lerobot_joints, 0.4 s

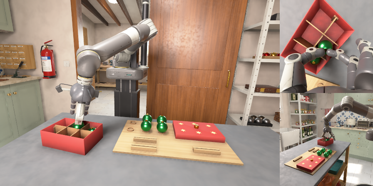R joints -46 68 -63 92 38 65 101, 667 3 85, 4 -22 -97, -85 -52 8, 3, tips 0 -16 158, 30 95 176, 0 10 160, -30 95 177. Torso joints 855. Camera 1202 390 370, -95 -20 -24, -21 98 3
{"j1.pos": -46.3, "j2.pos": 67.7, "j3.pos": -63.0, "j4.pos": 92.1, "j5.pos": 37.8, "j6.pos": 64.8, "j7.pos": 100.8, "grip.pos": 2, "thumb_x.pos": 0.0, "thumb_y.pos": -16.2, "thumb_z.pos": 158.0, "index_x.pos": 30.3, "index_y.pos": 94.9, "index_z.pos": 176.0, "middle_x.pos": 0.0, "middle_y.pos": 10.3, "middle_z.pos": 160.0, "ring_x.pos": -30.3, "ring_y.pos": 94.7, "ring_z.pos": 176.6, "t1.pos": 855.3}

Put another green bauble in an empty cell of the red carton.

{"j1.pos": -45.9, "j2.pos": 68.9, "j3.pos": -61.9, "j4.pos": 92.0, "j5.pos": 39.4, "j6.pos": 63.2, "j7.pos": 101.0, "grip.pos": 0, "thumb_x.pos": 0.0, "thumb_y.pos": -12.0, "thumb_z.pos": 155.6, "index_x.pos": 30.3, "index_y.pos": 94.8, "index_z.pos": 176.1, "middle_x.pos": 0.0, "middle_y.pos": 3.9, "middle_z.pos": 156.7, "ring_x.pos": -30.3, "ring_y.pos": 94.7, "ring_z.pos": 176.7, "t1.pos": 854.7}
